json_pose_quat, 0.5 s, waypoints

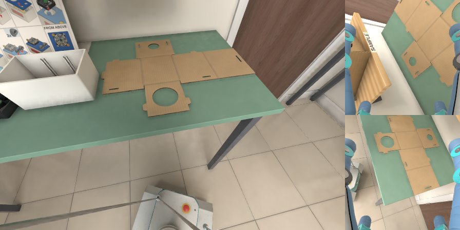R 438 -264 427, 12 75 -65, 88 -38 -28, 126, tips 0 -73 123, 72 0 123, 0 72 123, -72 0 123. L 443 308 377, 52 -56 -65, -85 -45 -28, 126, tips 0 73 123, 73 0 123, 0 -73 123, -73 0 123. Base. Head 14 54. Camera 146 18 323, 56 14 -81, 25 -97 0
{"right": {"position": [0.438, -0.264, 0.427], "rotation": [0.328, -0.789, -0.448, -0.263], "gripper": 0.126, "thumb": [0.000, -0.073, 0.123], "index": [0.072, 0.000, 0.123], "middle": [0.000, 0.072, 0.123], "ring": [-0.072, 0.000, 0.123]}, "left": {"position": [0.443, 0.308, 0.377], "rotation": [0.093, 0.748, -0.515, 0.409], "gripper": 0.126, "thumb": [0.000, 0.073, 0.123], "index": [0.073, 0.000, 0.123], "middle": [0.000, -0.073, 0.123], "ring": [-0.073, 0.000, 0.123]}, "base": [0.000, 0.000, 0.000], "head": [0.250, 0.949]}

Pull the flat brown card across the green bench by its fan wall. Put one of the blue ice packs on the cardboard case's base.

{"right": {"position": [0.439, -0.264, 0.427]}, "left": {"position": [0.443, 0.308, 0.378]}, "base": [0.003, -0.009, 0.266]}
